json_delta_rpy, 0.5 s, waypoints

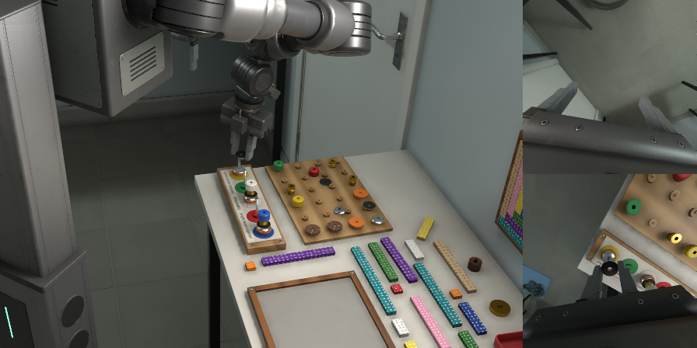R 443 -144 93, 0 10 -99, -1 -99 -10, 28. L 633 173 170, 0 0 -100, 0 100 0, 110. Camera -801 -832 1010, 73 37 -57, 48 -88 3

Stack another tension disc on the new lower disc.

{"right": {"position": {"x": 1.8, "y": 6.2, "z": -0.6}, "rotation": {"roll": 0.2, "pitch": -0.2, "yaw": 0.0}, "grip": 0.00}, "left": {"position": {"x": -0.3, "y": -0.4, "z": 0.2}, "rotation": {"roll": 0.0, "pitch": 0.0, "yaw": 0.1}}}
